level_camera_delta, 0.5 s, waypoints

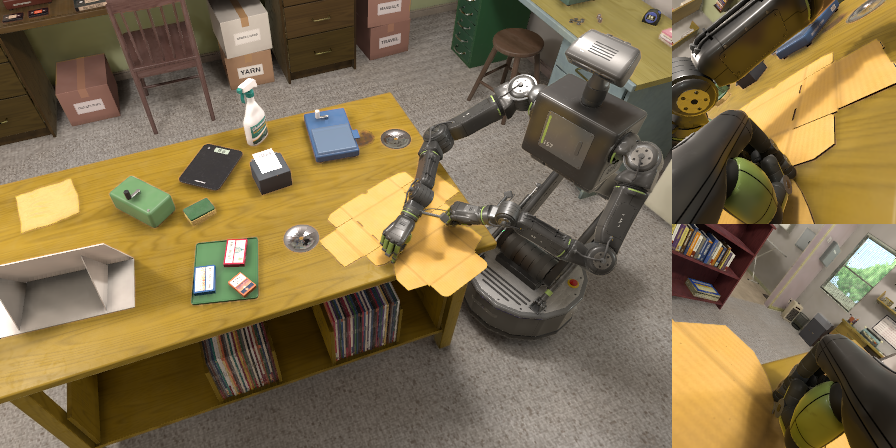R 144 1355 999, -24 91 -34, -53 -41 -74, 0, tips 22 44 81, 17 49 125, 6 44 75, -10 40 66, -22 39 60. L 350 1353 1148, -30 94 17, 81 35 -47, 0, tips 21 -44 80, 17 -48 125, 6 -44 74, -10 -41 66, -22 -39 60. Base. Camera 2125, -2 76 65, 100 3 0

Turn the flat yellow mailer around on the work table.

R488502504499504500500t500500500i500498499m500500499r500500501l500500500 L527502423500493500500t500500500i500498500m500501501r500500500l500501500 B500500500
